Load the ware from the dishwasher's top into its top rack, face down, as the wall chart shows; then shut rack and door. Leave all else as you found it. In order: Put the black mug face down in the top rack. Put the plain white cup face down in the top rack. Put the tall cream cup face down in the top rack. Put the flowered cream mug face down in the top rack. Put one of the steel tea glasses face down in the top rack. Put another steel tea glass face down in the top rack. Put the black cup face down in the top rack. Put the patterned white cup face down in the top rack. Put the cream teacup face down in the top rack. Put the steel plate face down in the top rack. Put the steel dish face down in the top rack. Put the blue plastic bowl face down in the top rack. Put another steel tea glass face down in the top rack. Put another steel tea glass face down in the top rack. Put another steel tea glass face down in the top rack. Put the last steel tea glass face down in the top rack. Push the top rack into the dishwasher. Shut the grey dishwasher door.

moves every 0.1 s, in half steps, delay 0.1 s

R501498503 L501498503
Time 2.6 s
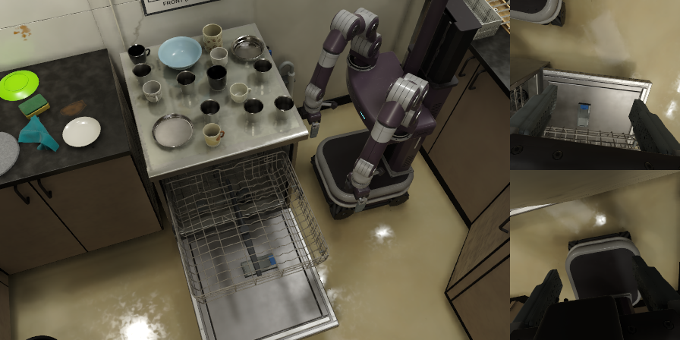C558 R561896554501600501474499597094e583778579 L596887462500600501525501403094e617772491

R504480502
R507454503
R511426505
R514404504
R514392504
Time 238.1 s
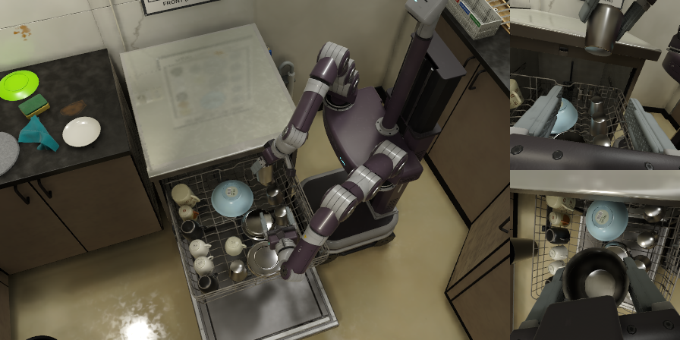C558 R507840465458590507574530560073e564757516 L516853433477511597597501523082e564798410

R498504483 L476462557525500513500
R500502496496498500500 L485478549518500510500
L494490528511498506500
L499496511
hold
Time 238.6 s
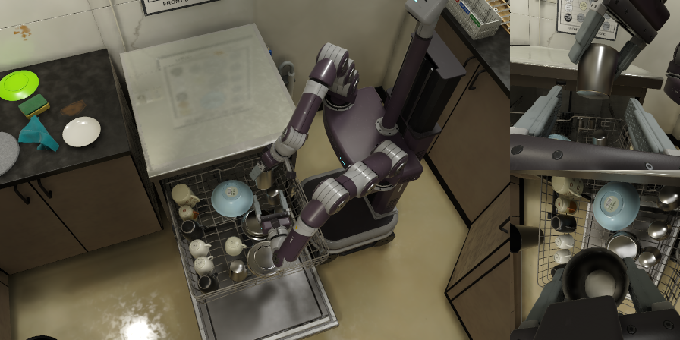C558 R506841462457590500571535561073e563758516 L511846445477492597597506524082e558798416

L501498503
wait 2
R501498503
L503498504
hold
R501498503
L501498503
hold
R501498503 L499496515498502499500
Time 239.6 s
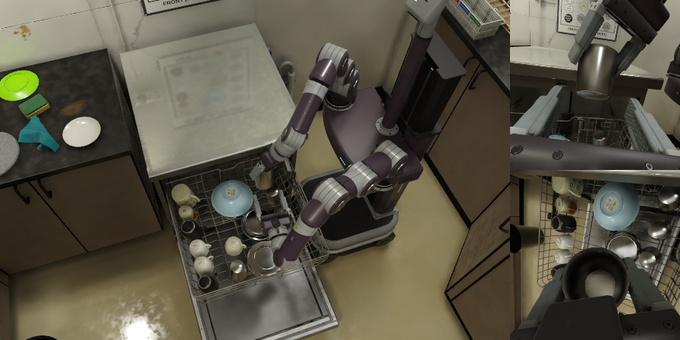C558 R506841462457590500571535561073e563758516 L511846445477492597597506524082e558798416

L491494538496502498500
L488492552
L490492552497500501500
L494494545
L493496537
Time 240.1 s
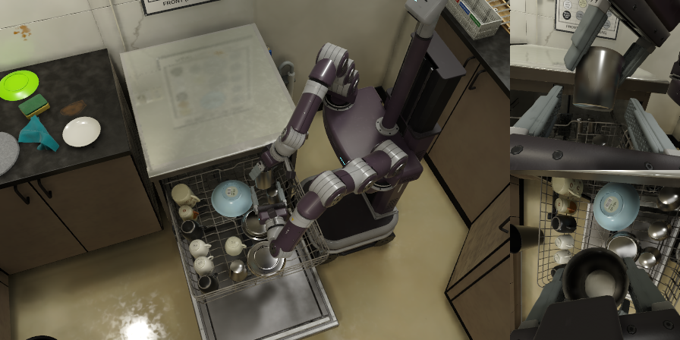C558 R506841462457590500571535561073e563758516 L509845454477494597597506523082e555794421

L496498525
L498498512
hold
hold
L502498501498500499460
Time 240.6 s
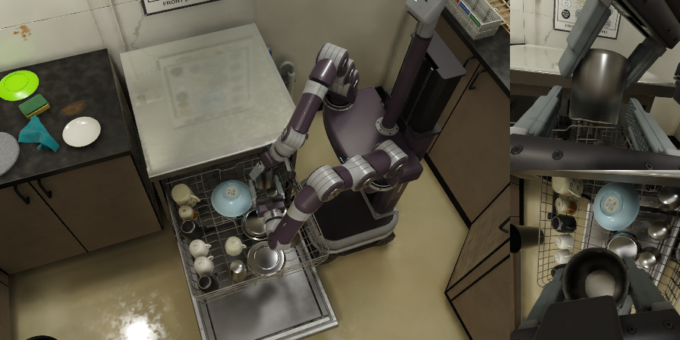C558 R506841462457590500571535561073e563758516 L508845459477494597597506523082e554793424

L502498501498500499460
L501498503500500500460
hold
hold
hold
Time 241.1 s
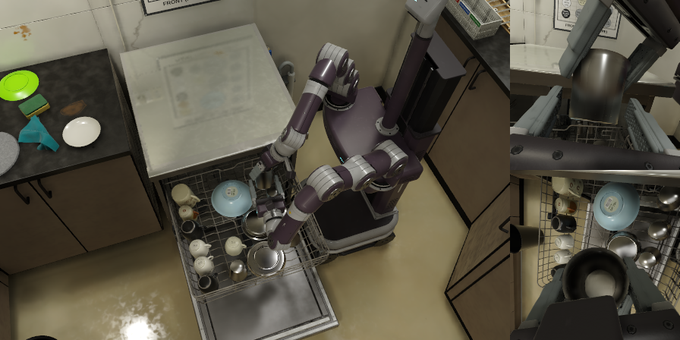C558 R506841462457590500571535561073e563758516 L508845459477495597597505523079e554793424

L504498502500500500460
L504498502500500500490
L501498503500500500490
L501498503499500502490
hold
hold
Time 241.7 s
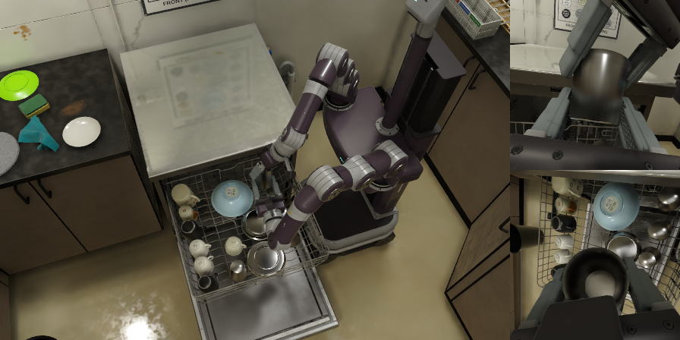C558 R506841462457590500571535561073e563758516 L508845459477495597597506523060e554793424

hold
hold
R499498502500500500521
hold
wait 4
R508488502
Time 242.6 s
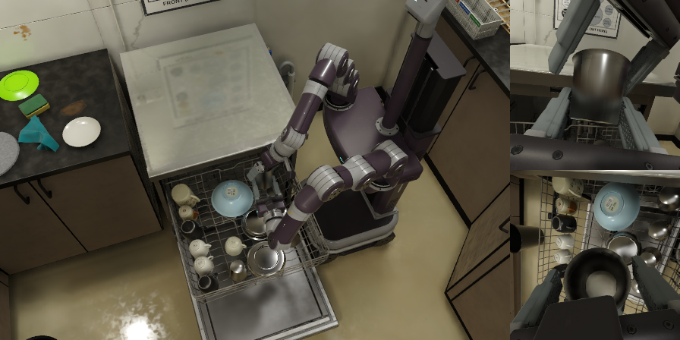C558 R506841462457590500571535561094e563758516 L508845459477495597597506523060e554793424

R517470502
R524448502497500501500
R531430501494502503500
R528416495489504508500 L496508503
R513406484483506514500 L487528502
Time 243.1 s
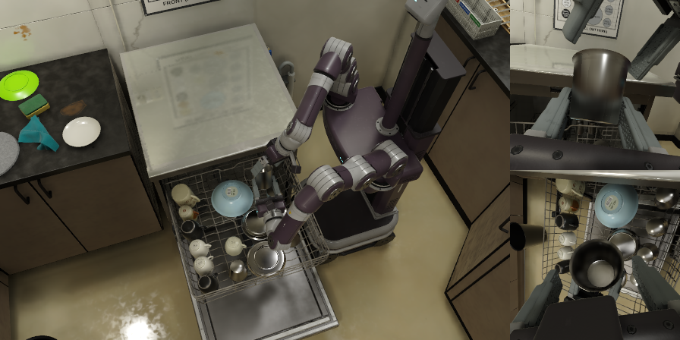C558 R510831462456590498571537560094e567754520 L508845459477495597597506523060e554793424

R497398476479506518500 L477542501505496498500
R484398475476508519500 L471540498512486495500
R478396477475508521500 L468534496520476493500
R475396479479510523500 L464528494524472490500
R473394483479510525500 L459524491525470491500
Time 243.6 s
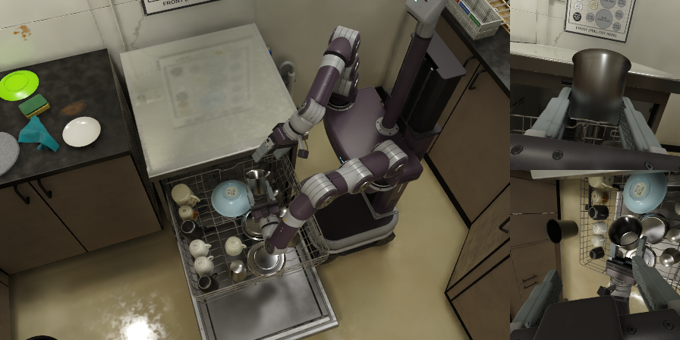C558 R509805456442580484567558546094e573750527 L501854458469488594595501531060e550804423

R471396487480510524500 L458518489525470491500
R471394491480510524500 L459514487527470492500
R472392496482512524500 L458510484527470492500
R475396500483512527500 L458506482527470492500
R476402503485514528500 L459502480527470492500
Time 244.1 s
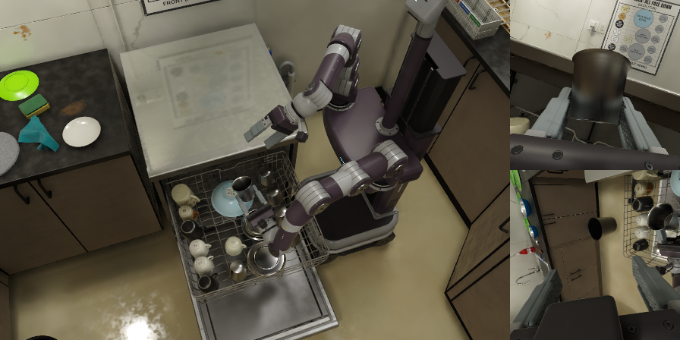C558 R501777452425563478557577528094e573750527 L490859455445470578584484552060e547815423

R482422504487512525500 L460500481527472492500
R490450506491510520500 L460498478527472492500
R495474504495506513500 L461496476529470493500
L463494476529470493500
L465492476528472495500
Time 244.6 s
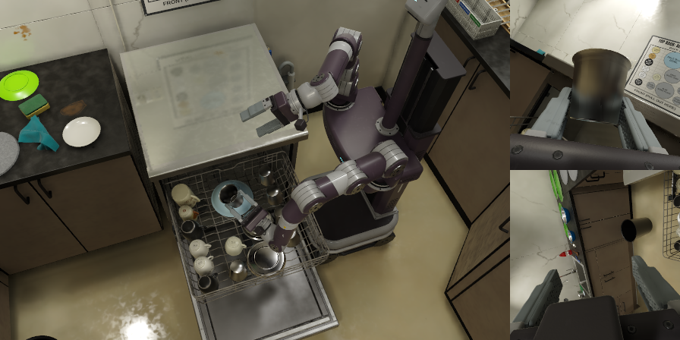C558 R497760452413546480543589515094e574750525 L479860448426457552567464565060e544821428

R501498503499500502500 L466492475528472495500
L466492475528472495500
L469490474528472495500
R504500502 L470488472530470496500
L472488471530470496500
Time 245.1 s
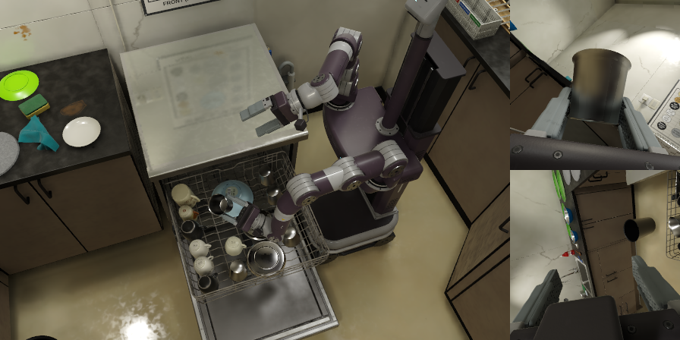C558 R497760452413544480542590514094e574750525 L470858441415451521548444568060e540822436

L477488471529472497500
L479488472530472498500
R501498503 L479486471530472500500
L484486471530472500500
L488486471530472500500
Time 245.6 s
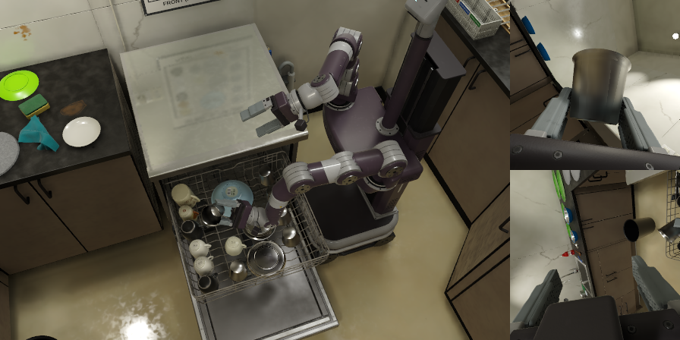C558 R497760452413544480542590514094e574750525 L463856433413452486531426560060e537820446

L493488471530472503500
L497488471529472505500
L504488472529472505500
L507488474528474506500
L513490475527474508500
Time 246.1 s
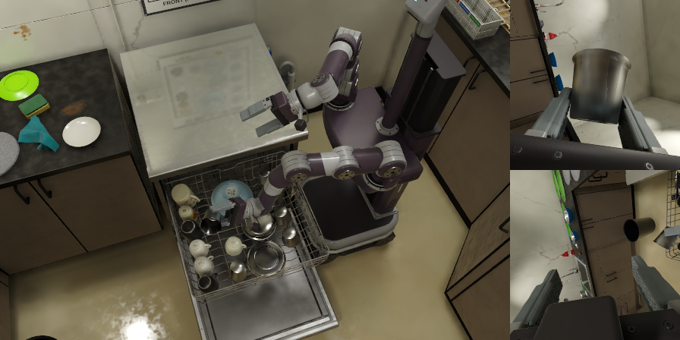C558 R497760452413544480542589514094e574750525 L462854424422458453521413544060e536817455

L519492474529472509500
L524494477528472511500
L530496478527474513500
L536498481526474514500
L542500482525472516500
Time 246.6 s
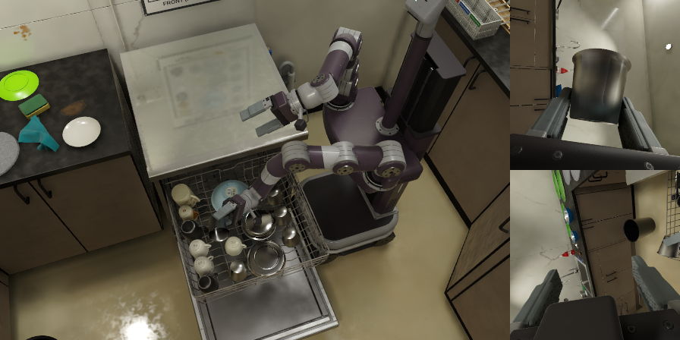C558 R497760452413544480542589514094e574750525 L467853418440467427521406526060e536813462

L545502484524472518500
L550504484524474520500
L553508486524474520500
L557510488523474521500
L560512489522472523500
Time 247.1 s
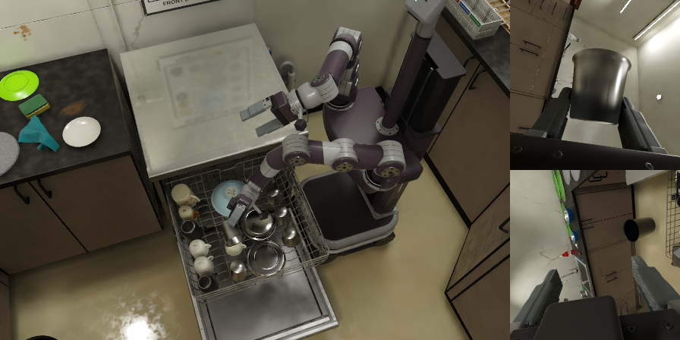C558 R497760452413544480542589514094e574750525 L479855414464477410532406511060e536810466

L563514493520472522500
L565518494519472524500
L565520494519474524500
L564520496518474526500
L565522497516472525500
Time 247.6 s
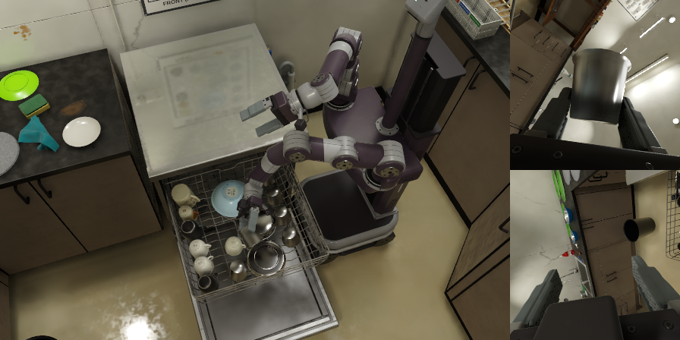C558 R497760452413544480542589514094e574750525 L495860412490490401550413504060e536808468

L564526499516472525500
L564528499515474526500
L564526499515474526500
L564528500513472526500
L563532502513472526500
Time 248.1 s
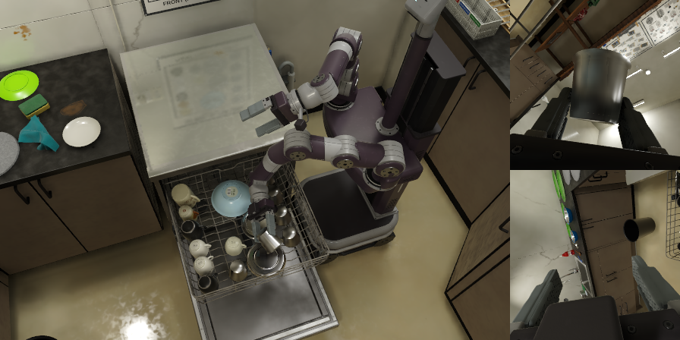C558 R497760452413544480542589514094e574750525 L512867411514504401568427506060e537806468

L560532503513474527500
L558532502514474528500
L557534504514472528500
L555536503513472527500
L553538504511474526500
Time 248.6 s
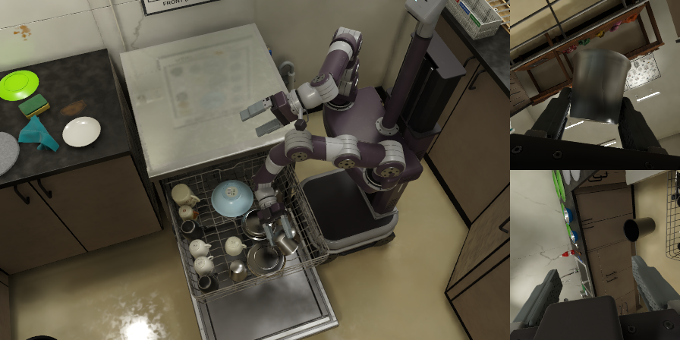C558 R497760452413544480542590514094e574750525 L527877412534521408581444517060e537803465

L550540504511474526500
L546540502513474527500
L544542503513474527500
L537544504510474528500
L533546502510474528500
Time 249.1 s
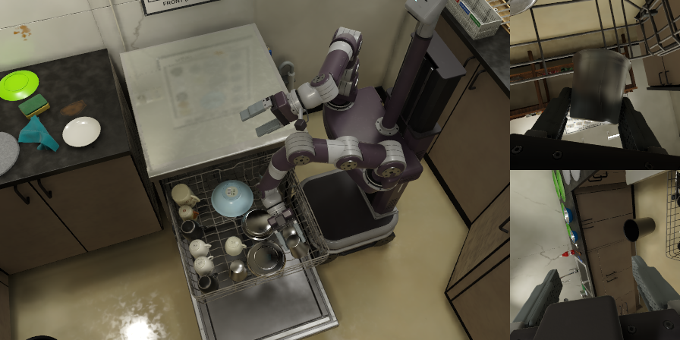C558 R497760452413544480542590514094e574750525 L540888413547540421587463533060e538802460

L527548501510474528500
L520548502509474525500
L512536502507482520500
L504516500504492509500
hold
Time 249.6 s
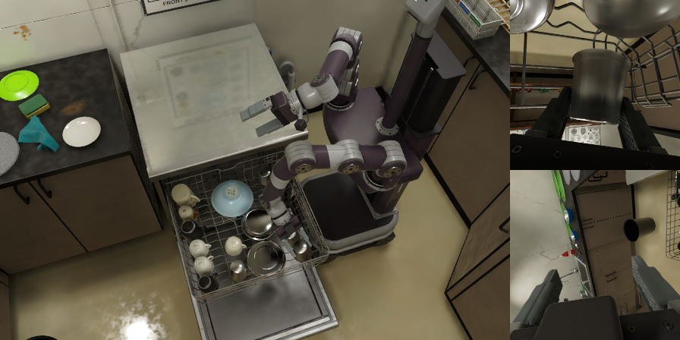C558 R497760452413544480542589514094e574750525 L546901413552557436584480550060e538803454

L502496501
hold
L502506501501498503500
R504500502501500498500 L503520499501494507500
R503500499 L503524499501494507500
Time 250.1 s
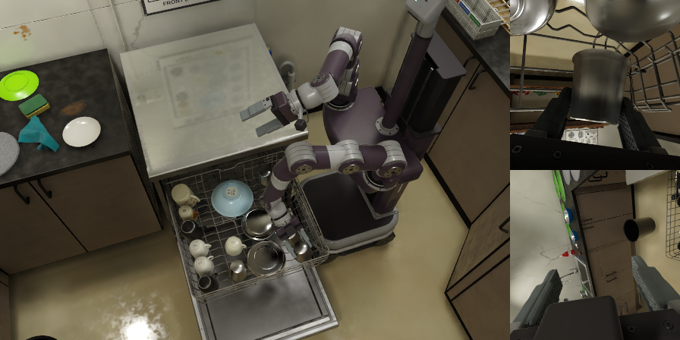C558 R497760452413544480542590514094e574750525 L546902413552558437584481552060e538804453

hold
hold
hold
R503498504
L500498500
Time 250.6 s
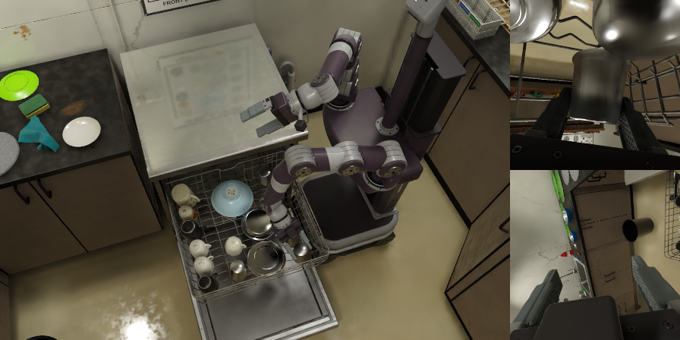C558 R497760452413545480543589515094e574751525 L546905413552560439583484554060e538806452

L500500500
L500512500
L498526499502498501500
L497532496
L497530496
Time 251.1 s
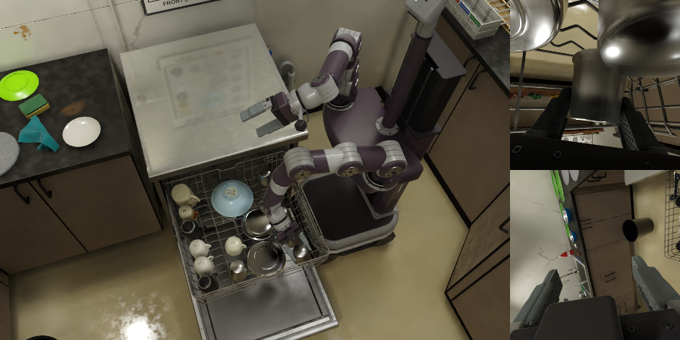C558 R497760452413545480543589515094e574751525 L545909412552560440582483555060e537809452

L499526497
L499520497
L499516497
L501514498
hold
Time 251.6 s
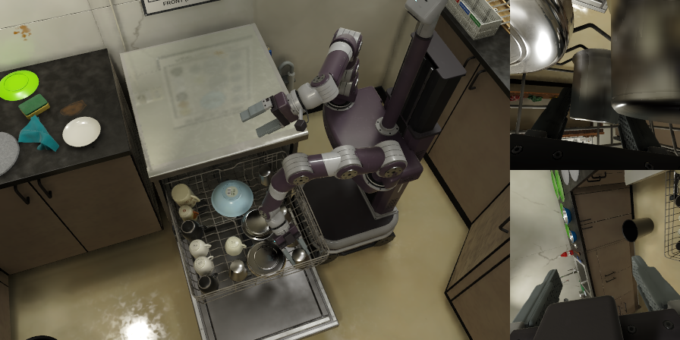C558 R497760452413545480543589515094e574751525 L545915411552560440582483555060e537815450

L501504498499500502516
hold
hold
hold
hold
hold
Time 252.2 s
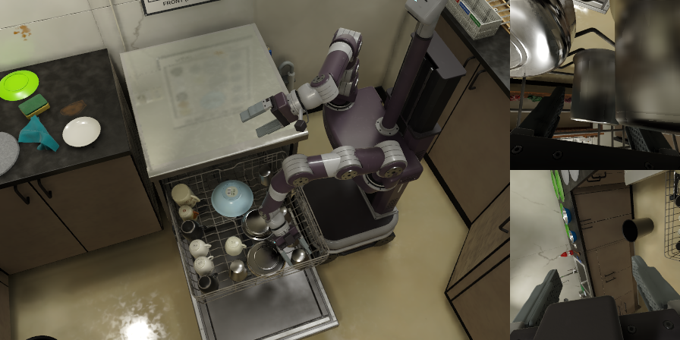C558 R497760452413545480543589515094e574751525 L545916411552560440582484555076e537817450

L501496503
L493482512
L483464523
L473446533
L468436535500502500500
L465436522496512503500
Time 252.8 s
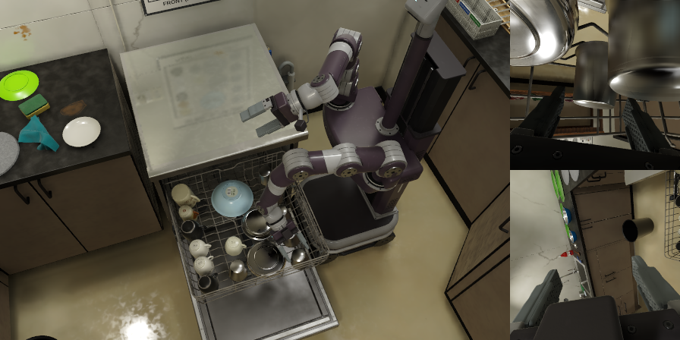C558 R497760452413545480543589515094e574751525 L541910415552561440582484554076e537811454

L462440502493522505460
L460442474490530506460
L455442448489536508460
L454444430488538509464
L453444420488538509500
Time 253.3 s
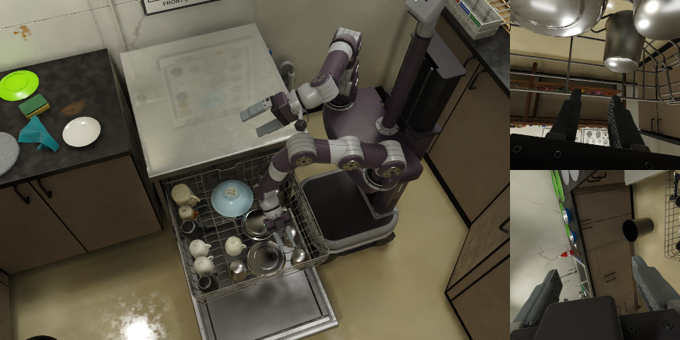C558 R497760452413545480543589515094e574751525 L531894412534559427593491536034e540798458

L454446413490536510500
L454446409490538510500
L456450408490538510500
L457454411491538509500
L461460413491540509500
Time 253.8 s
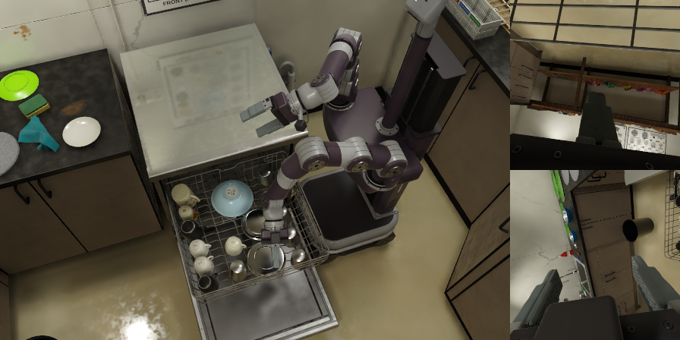C558 R497760452413545480543589515094e574751525 L518880389502553415600502503000e546788446

L465466417492540511500
L468470421493538512500
L470474425494538511500
L474478434494540511500
L478484440494540511500
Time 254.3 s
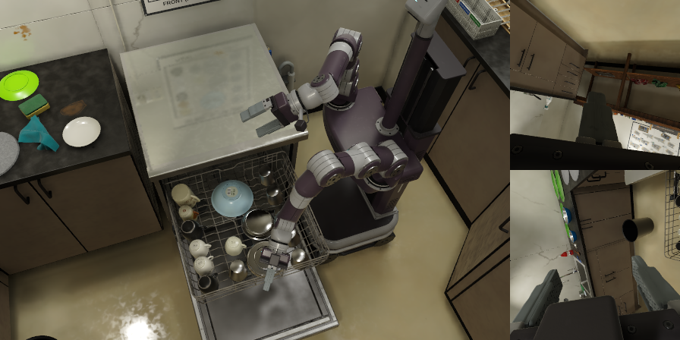C558 R497760452413545480543589515094e574751525 L509872366469546417595509469000e555784430

L483492448494540511500
L488498455494540511500
L494504465497540510500
L499510472497540510500
L502516480499542511500
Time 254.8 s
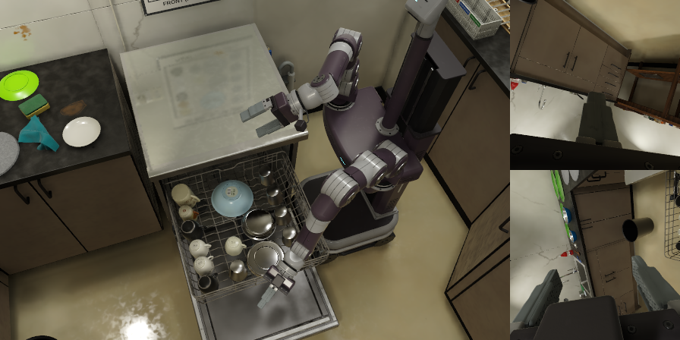C558 R497760452413545480543589515094e574751525 L504871352438538432577514438000e564788415

L505520487500542509500
L511524497500540509500
L513528505500540509500
L516534516500540509500
L520536522500540509500
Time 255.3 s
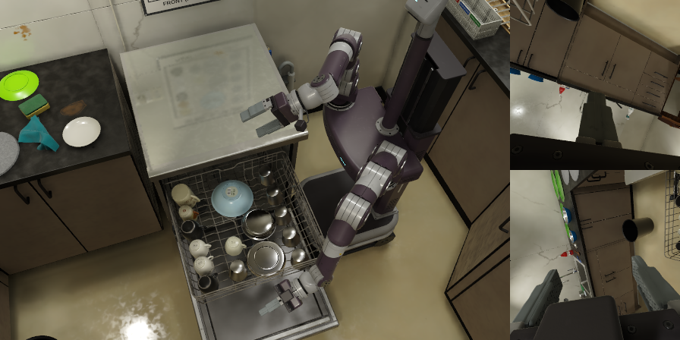C558 R497760452413545480543589515094e574751525 L505877349415532459548518414000e574798402

L522540530501540507500
L523542537501540507500
L525544546501540507500
L525544550502540505500
L527544555503540506500
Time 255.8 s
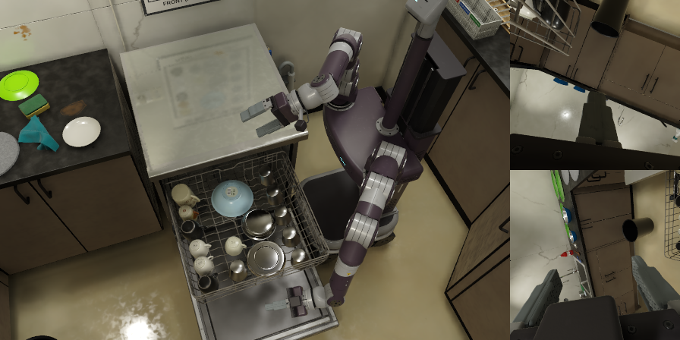C558 R497760452413545480543589515094e574751525 L510887357404526491514520403000e582813393

L525540559503540506500
L520536563503540506500
L515528565502538505500
L506518560502530505500
L496506553501522503500
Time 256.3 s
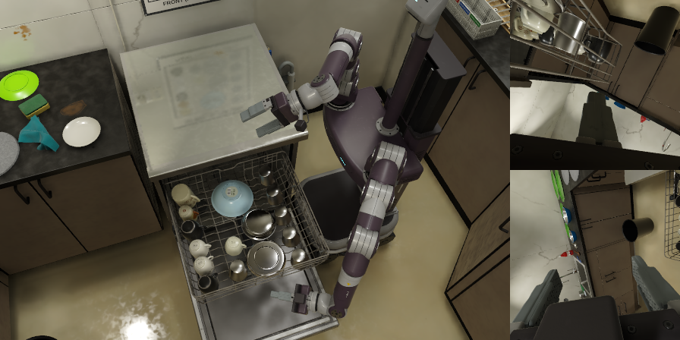C558 R497760452413545480543589515094e574751525 L515898373406521527478522405000e585828391

L492500548
L490498540
L493498526
hold
hold
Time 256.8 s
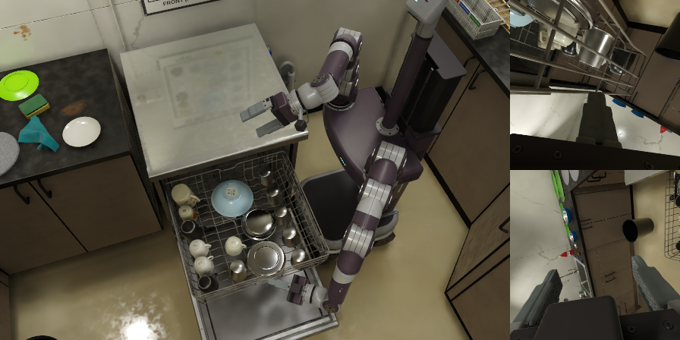C558 R497760452413545480543589515094e574751525 L513899384409520535469522407000e581828393

hold
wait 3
R503496504
hold
hold
hold
